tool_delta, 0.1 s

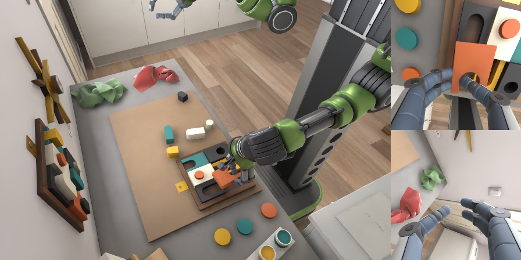R -144 379 897, -87 50 1, -50 -87 1, 17, tips 0 -17 145, 12 16 146, -12 17 147. L 125 677 397, 1 100 -3, -51 3 86, 8, tips 0 13 144, 12 -12 146, -12 -13 146. Base. Camera 1542, -1 76 65, 100 1 0

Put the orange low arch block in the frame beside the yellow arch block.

R500500501500500500499t500500500i500500500m500500500 L481493515500499512492t500492496i500507497m500506498 B500500500
